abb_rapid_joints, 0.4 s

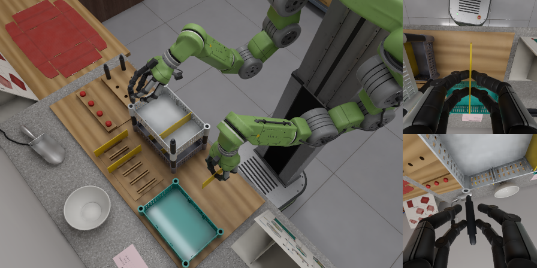R joints 10 -13 43 109 145 109 60, 568 -284 260, 74 -14 -66, 23 97 5, 28, tips 18 -22 147, 18 22 147, -18 18 152, -18 -13 150. L joints -19 -17 81 54 64 -154 0, 481 68 177, 7 1 -100, -12 99 0, 0, tips 18 7 145, 18 -5 145, -18 -5 145, -18 7 146. Torso joints 838. Base. Camera 822 337 1184, -32 -36 -88, -82 57 6
T_ROB_R: MoveAbsJ [9.8,-13.5,43.1,108.7,144.7,108.7,59.7], vmax, fine, tool0;
T_ROB_R: g_MoveTo 27.8;
T_ROB_R: Set_thumb [18.4,-21.5,146.5];
T_ROB_R: Set_index [18.4,22.3,146.7];
T_ROB_R: Set_middle [-18.4,17.8,152.4];
T_ROB_R: Set_ring [-18.4,-13.1,150.4];
T_ROB_L: MoveAbsJ [-19.0,-16.6,81.1,54.2,63.6,-154.3,0.3], vmax, fine, tool0;
T_ROB_L: g_MoveTo 0.0;
T_ROB_L: Set_thumb [18.4,6.5,145.2];
T_ROB_L: Set_index [18.4,-5.5,145.4];
T_ROB_L: Set_middle [-18.4,-5.2,145.3];
T_ROB_L: Set_ring [-18.4,6.8,145.5];
Set_torso [838.0];
Set_base [0.0,0.0,0.0];

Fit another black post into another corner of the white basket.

T_ROB_R: MoveAbsJ [11.2,-12.5,41.2,107.6,147.1,105.7,60.0], vmax, fine, tool0;
T_ROB_R: g_MoveTo 28.2;
T_ROB_R: Set_index [18.4,22.7,146.5];
T_ROB_R: Set_middle [-18.4,10.3,150.2];
T_ROB_R: Set_ring [-18.4,-6.7,148.3];
T_ROB_L: MoveAbsJ [-19.0,-16.7,81.3,54.3,63.7,-154.4,0.4], vmax, fine, tool0;
T_ROB_L: Set_thumb [18.4,-18.7,129.1];
T_ROB_L: Set_index [18.4,33.3,114.5];
T_ROB_L: Set_middle [-18.4,33.7,112.4];
T_ROB_L: Set_ring [-18.4,-29.3,121.5];
